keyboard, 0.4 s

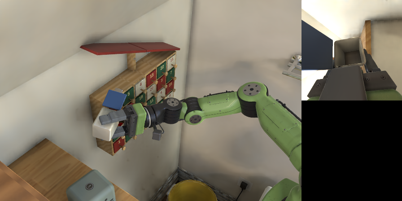R -136 646 645, -90 -8 -42, -12 99 8, 60. Camera 1846, 0 64 77, 100 0 0

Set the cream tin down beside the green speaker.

> a6 r2 s23 i13 q8 j5 x10
